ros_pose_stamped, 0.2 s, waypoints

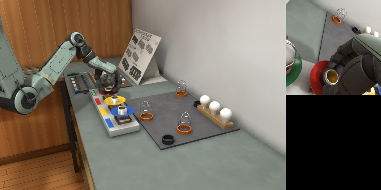R 436 327 89, 0 1 -100, 99 -10 0, 37, tips 19 28 148, 31 83 150, 8 84 150, -13 52 68. Base. Camera 419 -762 512, 15 91 -39, 98 -17 -3
pose: {position: {x: 0.4355, y: 0.3274, z: 0.0886}, orientation: {x: -0.743, y: -0.670, z: -0.004, w: 0.003}}
gripper: {position: 0.0368}
thumb: {thumb_x: 0.0195, thumb_y: 0.0276, thumb_z: 0.1484}
index: {index_x: 0.0310, index_y: 0.0832, index_z: 0.1499}
middle: {middle_x: 0.0078, middle_y: 0.0836, middle_z: 0.1499}
ring: {ring_x: -0.0134, ring_y: 0.0520, ring_z: 0.0678}
base: {forward: 0.0000, left: 0.0000, turn_left: 0.000}

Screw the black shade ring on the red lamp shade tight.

pose: {position: {x: 0.4358, y: 0.3292, z: 0.0887}, orientation: {x: -0.834, y: -0.553, z: -0.001, w: -0.001}}
gripper: {position: 0.0354}
thumb: {thumb_x: 0.0195, thumb_y: 0.0266, thumb_z: 0.1484}
index: {index_x: 0.0310, index_y: 0.0842, index_z: 0.1499}
middle: {middle_x: 0.0078, middle_y: 0.0846, middle_z: 0.1499}
ring: {ring_x: -0.0134, ring_y: 0.0521, ring_z: 0.0678}
